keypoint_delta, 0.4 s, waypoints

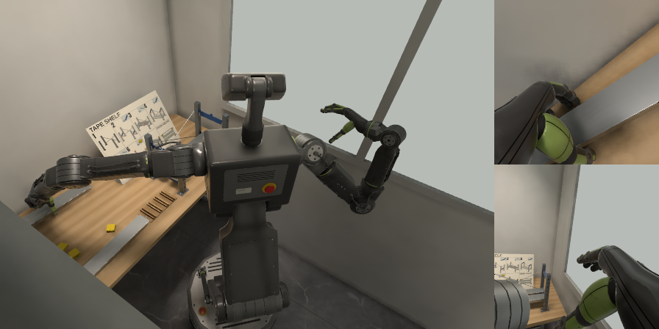R 348 616 880, -72 65 25, -25 -58 78, 96, tips 15 -12 123, 21 106 124, 4 106 125, -13 107 122, -28 104 102. L -756 1063 779, -1 100 0, 83 0 -56, 74, tips 15 -3 124, 24 -91 125, 7 -91 125, -10 -40 66, -22 -39 60. Base. Camera 1863, 6 69 72, 100 -8 0

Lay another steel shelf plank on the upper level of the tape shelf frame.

R500500500500500500500500500t500500500i500500500 L498501499499501499501501502t500500500i500501500m500500500r500500500l500500500
